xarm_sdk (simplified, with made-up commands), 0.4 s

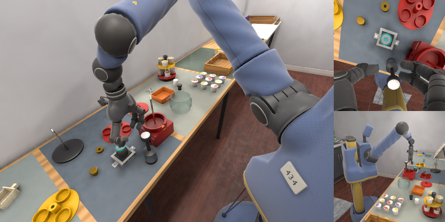R 562 -336 161, -1 0 -100, -55 -83 1, 46, tips 0 -35 159, 15 34 160, -15 34 160. Base. Camera 465 77 579, -9 -77 -63, -98 18 -8
arm.set_servo_cartesian([561.5, -336.1, 161.5, 179.6, 0.4, -33.4])
arm.set_gripper_position(259)
arm.move_thumb(0.0, -35.2, 158.7)
arm.move_index(15.2, 33.7, 159.9)
arm.move_middle(-15.2, 33.7, 160.4)
base.move(0.0, 0.0, 0.0)

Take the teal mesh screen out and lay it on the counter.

arm.set_servo_cartesian([627.5, -359.6, 89.5, 179.4, -0.1, -47.6])
arm.set_gripper_position(260)
arm.move_thumb(0.0, -35.5, 158.3)
arm.move_index(15.2, 33.8, 159.8)
arm.move_middle(-15.2, 34.0, 160.1)
